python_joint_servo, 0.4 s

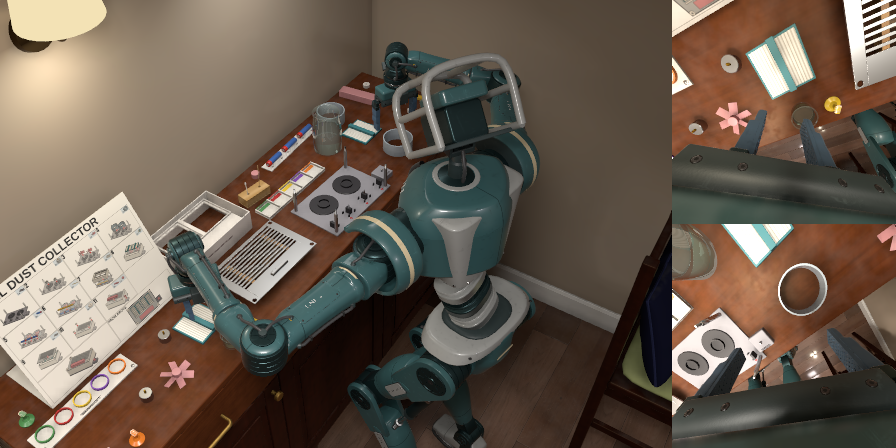R joints 86 56 -73 94 -91 104 -127, 481 -310 155, 0 1 -100, -26 -96 -1, 110. L joints 90 95 -85 106 92 -94 -14, 338 499 113, 0 -1 -100, -42 -91 1, 46. Torso joints 376. Base. Camera -629 953 1359, 53 -48 -70, -70 -72 -4
right.servo_j([1.508, 0.973, -1.271, 1.643, -1.581, 1.817, -2.210])
right.gripper.move(0.110)
left.servo_j([1.568, 1.664, -1.487, 1.859, 1.605, -1.647, -0.238])
left.gripper.move(0.046)
torso.move(0.376)
base.move(0.000, 0.000, 0.000)

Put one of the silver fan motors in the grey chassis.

left.servo_j([1.488, 1.702, -1.515, 1.565, 1.589, -1.539, -0.648])
